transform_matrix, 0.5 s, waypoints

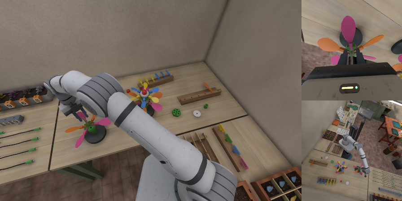R 276 603 160, -15 -24 -96, 83 -55 0, 26. Base. Head 11 53. Camera -4 165 801, 59 12 -80, 20 -98 0
matrix: 0.529 0.834 -0.155 0.276 0.800 -0.552 -0.236 0.603 -0.282 0.001 -0.959 0.160; gripper: 0.026
base: 0.000 0.000 0.000
head: 0.199 0.930

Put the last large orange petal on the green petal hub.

matrix: 0.565 0.809 -0.163 0.333 0.778 -0.588 -0.224 0.543 -0.277 -0.001 -0.961 0.253
